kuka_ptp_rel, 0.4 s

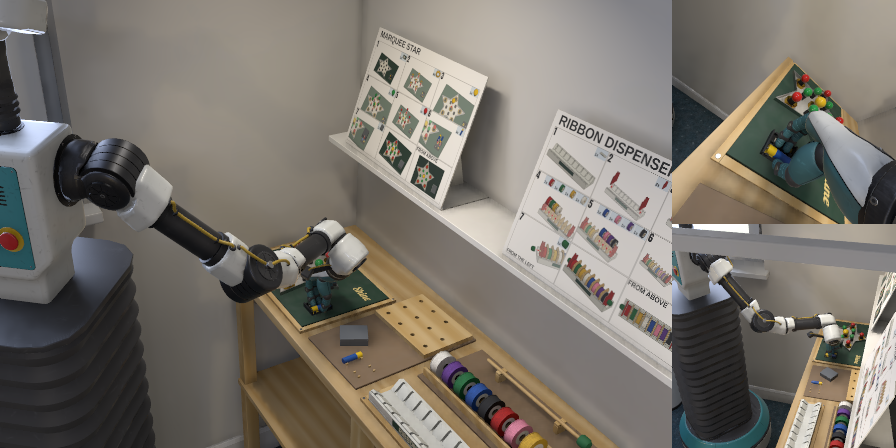R joints 16 39 62 71 -66 -69, 437 -467 28, 0 -1 -100, 74 67 -1, 17, tips 15 30 123, 24 63 125, 7 62 125, -10 43 56, -22 42 51. Torso joints 447. Base. Camera -1136 -769 1160, 86 15 -49, 17 -98 1

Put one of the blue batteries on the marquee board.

PTP_REL {A1 -0.78, A2 0.76, A3 2.04, A4 0.30, A5 -0.38, A6 1.50}
GRIP(18.8)
SET_thumb({thumb_x 0.1, thumb_y 0.1, thumb_z 1.1})
